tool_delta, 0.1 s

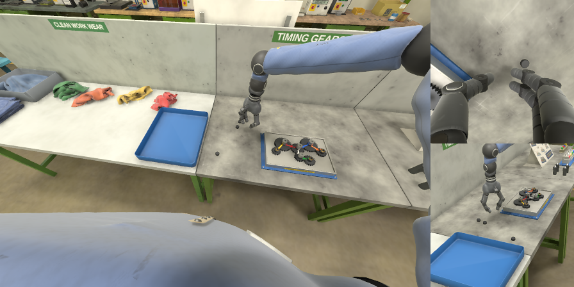R 198 640 612, 0 100 -1, -55 1 83, 31, tips 0 -28 177, 15 26 178, -15 26 178. Base. Camera 717, 0 81 58, 100 0 0

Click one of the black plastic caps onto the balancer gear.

R514547519499499488501t500500500i500501500m500501500 B500500500
